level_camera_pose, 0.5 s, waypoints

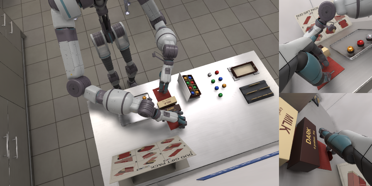R 140 1216 302, 23 91 -33, 97 -26 -4, 0, tips 83 118 98, 33 101 130, 7 104 137. L 75 1190 555, -19 93 -33, -5 32 94, 19, tips 21 -39 153, 30 -78 154, 6 -78 154. Camera 1218, -5 91 40, 100 6 0
R535804326523591467597474496000t500500500i500500500m500500500 L519797389481593467495532594019t500500500i500500500m500500500

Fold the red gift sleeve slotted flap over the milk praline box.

R534807329524595480596474493000i500500499 L519800389480592467495533594034t497515502i500499501
